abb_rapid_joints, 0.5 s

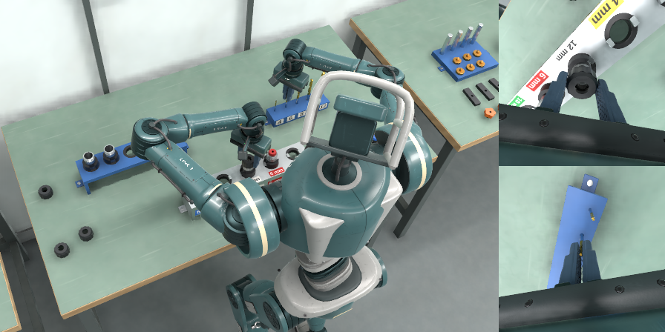R joints 77 32 -84 71 -100 86 -81, 561 -207 892, 0 0 -100, 86 50 0, 4. L joints 96 25 -104 117 -91 77 -145, 350 47 939, 0 0 -100, 83 55 0, 40. Torso joints 413. Base. Camera -480 543 2307, 49 -29 -82, -44 -90 6
T_ROB_R: MoveAbsJ [76.8,32.3,-83.9,71.2,-100.4,85.7,-81.5], vmax, fine, tool0;
T_ROB_R: g_MoveTo 4.5;
T_ROB_L: MoveAbsJ [95.6,24.7,-103.8,117.1,-90.8,77.4,-144.6], vmax, fine, tool0;
T_ROB_L: g_MoveTo 40.2;
Set_torso [412.8];
Set_base [0.0,0.0,0.0];

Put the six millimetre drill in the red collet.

T_ROB_R: MoveAbsJ [76.7,32.2,-83.9,71.1,-100.4,85.6,-81.6], vmax, fine, tool0;
T_ROB_R: g_MoveTo 0.0;
T_ROB_L: MoveAbsJ [95.0,24.6,-103.5,116.7,-90.7,77.6,-166.9], vmax, fine, tool0;
T_ROB_L: g_MoveTo 52.2;
Set_base [0.0,-0.1,0.0];
